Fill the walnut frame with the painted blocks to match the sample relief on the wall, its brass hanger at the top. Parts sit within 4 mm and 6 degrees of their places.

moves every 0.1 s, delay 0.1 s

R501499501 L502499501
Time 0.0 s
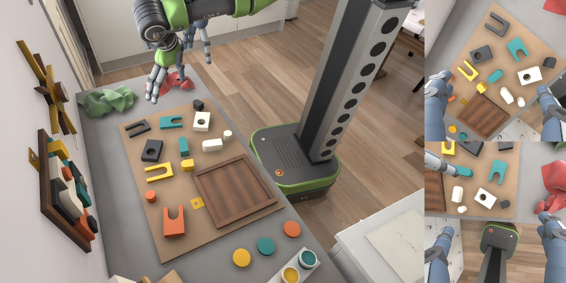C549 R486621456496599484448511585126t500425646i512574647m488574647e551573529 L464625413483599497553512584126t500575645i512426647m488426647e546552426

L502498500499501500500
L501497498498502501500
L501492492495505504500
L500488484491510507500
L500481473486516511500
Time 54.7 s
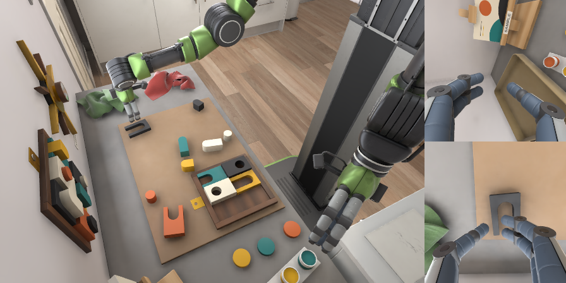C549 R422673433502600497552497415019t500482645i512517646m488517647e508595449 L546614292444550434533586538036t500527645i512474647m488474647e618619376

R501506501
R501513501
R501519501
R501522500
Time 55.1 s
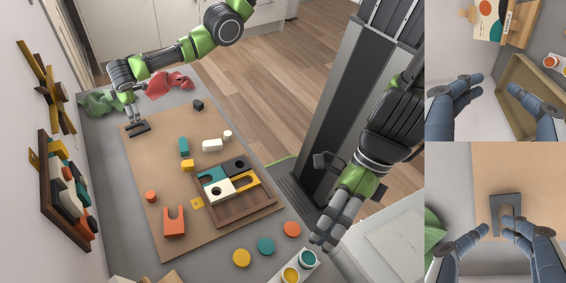C549 R422676433502600497552497414019t500482645i512517646m488517647e507593448 L546614292444550434533586538036t500527645i512474647m488474647e618619376

R501520500
R502513500
R502507501
hold
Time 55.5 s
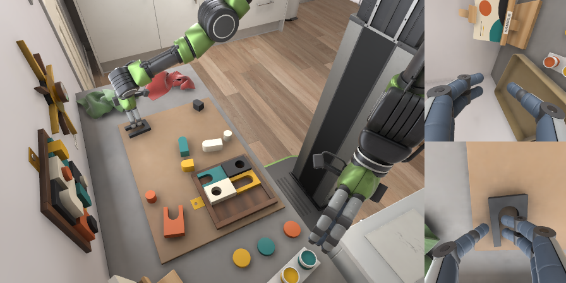C549 R422682432502600497552497414019t500482645i512517646m488517647e503589447 L546614292444550434533586538036t500527645i512474647m488474647e618619376

hold
hold
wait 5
Rt500505500i500496500m500494500
hold
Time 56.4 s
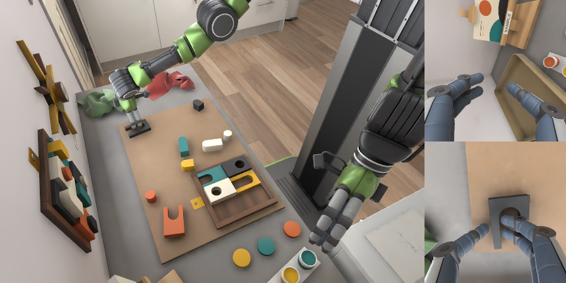C549 R422683433502600497552497414017t500482645i512517646m488516647e503589447 L546614292444550434533586538036t500527645i512474647m488474647e618619376

Rt500505500i500496500
Rt500504500i500496500m500499499
Rt500503499i500499500m500497499
Rt500506497i500496498m500494497
Rt500510495i500493497m500490496
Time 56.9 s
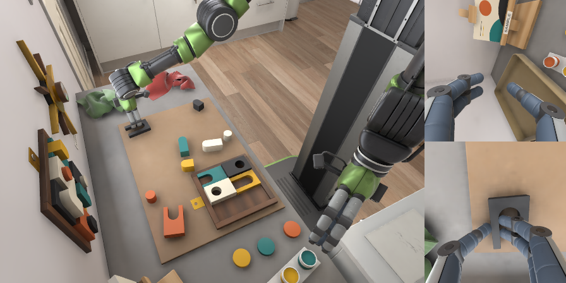C549 R422683433502600497552497414010t500486646i512514647m488513647e503589447 L546614292444550434533586538036t500527645i512474647m488474647e618619376

hold
R502496500500501500500
R504493498500503501500
R509485493499508503500
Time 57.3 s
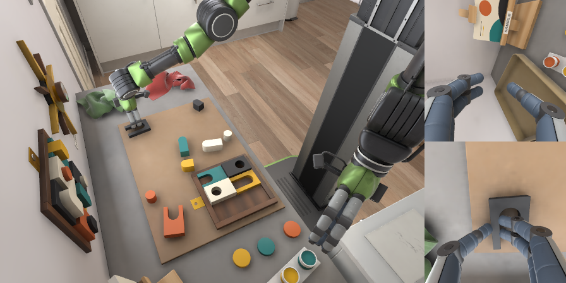C549 R422682432502600497551497414008t500487645i512513646m488512646e504590447 L546614292444550434533586538036t500527645i512474647m488474647e618619376

R517473486497515506500m500490497
R525462478495523510500
R535456469492532512500
R542458462488538513500
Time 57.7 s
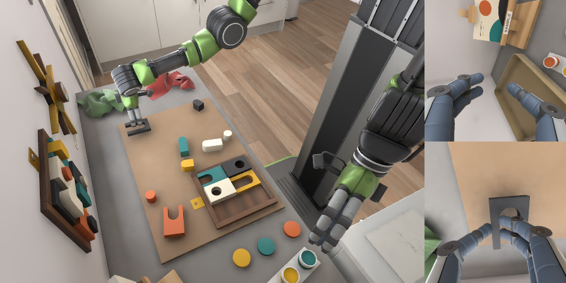C549 R427674427493600494535497406008t500487645i512513646m488512647e516601448 L546614292444550434533586538036t500527645i512474647m488474647e618619376

R546469457484542513500
R547481456481544511500
R547491455478544507500
R547496456476543503500
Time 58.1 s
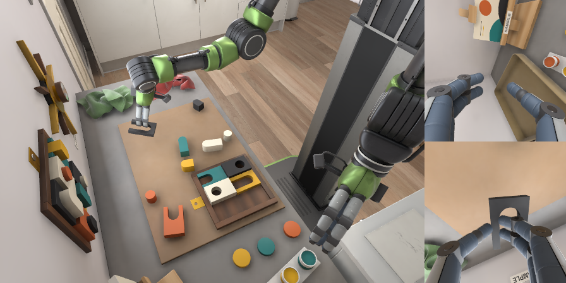C549 R441664413473595484490481402008t500487645i512513646m488512647e530608449 L546614292444550434533586538036t500527645i512474647m488474647e618619376

R547499456475542499500
R547500456474541496500
R546501455474541492500
R546500455475540488500
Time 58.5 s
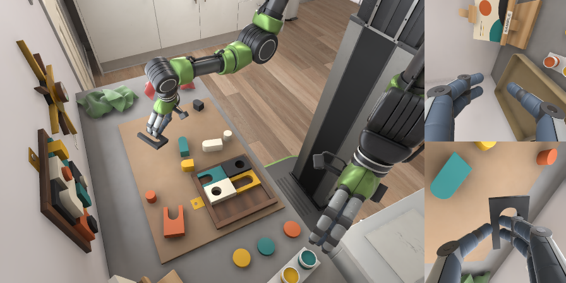C549 R455663398462589474448456427008t500487645i512513646m488512647e538612450 L546614292444550434533586538036t500527645i512474647m488474647e618619376

R545500455476539485500
R546500454478539482500
R545500454480539479500
R545499454483540476500
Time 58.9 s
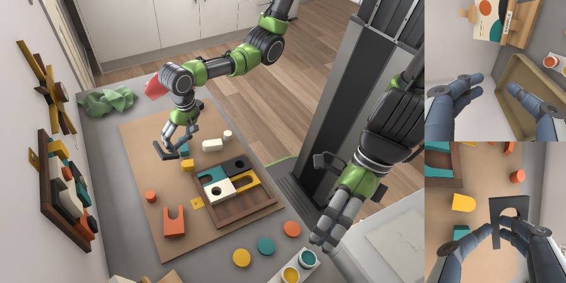C549 R470663382463587468417453470008t500487645i512513646m488512647e543613450 L546614292444550434533586538036t500527645i512474647m488474647e618619376

R545499454486540474500
R545500454490541474500
R545500453494542474500
R545499452498543474500
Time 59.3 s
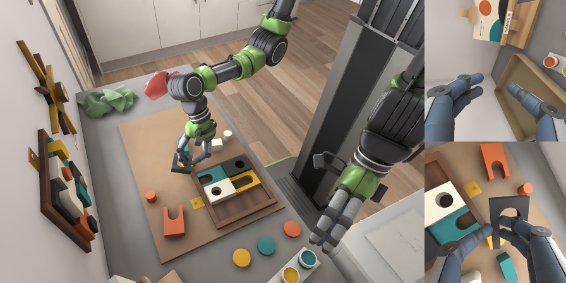C549 R485663367472591470404477517008t500487645i512513646m488512647e544613448 L546614292444550434533586538036t500527645i512474647m488474647e618619376

R545499452502544475500
R545503452506544477500
R544510452509544480500
R542517455511542483500
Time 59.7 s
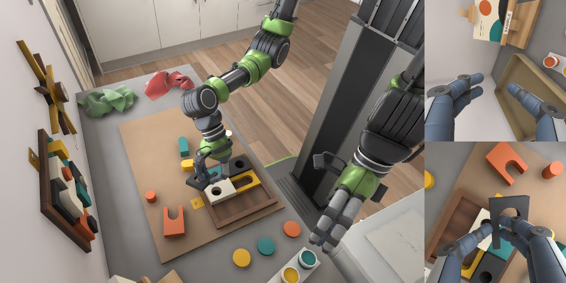C549 R499664352486598484422499562008t500487645i512513646m488512647e545611440 L546614292444550434533586538036t500527645i512474647m488474647e618619376

R537524461512538488500
R530525470510530492500t500508497i500492497m500490496
R520520480507520495500
R511513490503511497500
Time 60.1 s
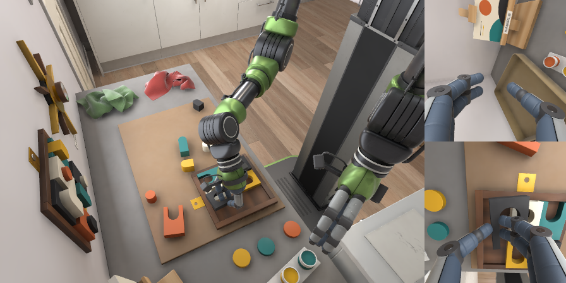C549 R511672339497600501453498588008t500487645i512513646m488512647e545606429 L546614292444550434533586538036t500527645i512474647m488474647e618619376

R505506496501505499500
hold
hold
hold
